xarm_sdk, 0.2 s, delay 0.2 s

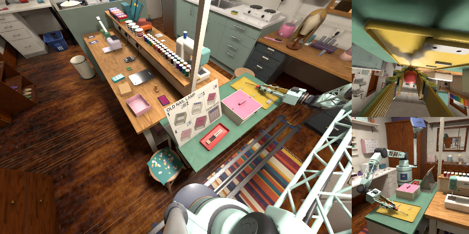R 1088 -39 861, 38 88 -30, -92 40 0, 31. Base. Camera 41 245 1565, 48 27 -84, 50 -87 0
arm.set_servo_cartesian([1087.6, -38.8, 860.6, -179.6, 72.6, -112.9])
arm.set_gripper_position(148)
base.move(0.0, 0.0, 0.0)

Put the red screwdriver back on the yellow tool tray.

arm.set_servo_cartesian([1087.2, -38.6, 857.2, -179.7, 73.0, -113.6])
arm.set_gripper_position(0)
base.move(0.1, 0.0, 0.0)
